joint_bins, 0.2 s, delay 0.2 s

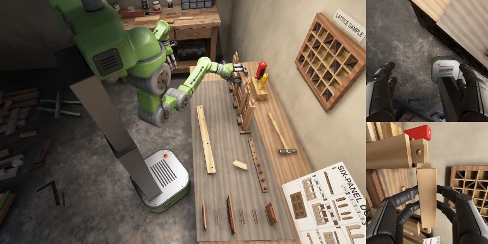R joints -24 -10 64 42 96 76 -129, 672 -154 275, 76 -54 -36, 29 -22 93, 22, tips 18 -18 145, 18 19 145, -18 20 146, -18 -17 145. L joints 19 -33 90 56 60 -148 131, 426 316 230, 0 0 -100, 0 -100 0, 126, tips 18 74 147, 18 -74 147, -18 -74 147, -18 74 147. Torso joints 815. Base. Camera -99 -702 989, 31 54 -78, 81 -58 -8

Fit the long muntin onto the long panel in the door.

128 129 125 127 127 127 131 14 128 128 128 128 128 128 128 128 128 128 128 128 128 128 128 128 128 128 128 255 128 128 128 128 128 128 128 128 128 128 128 128 128 128 128 128
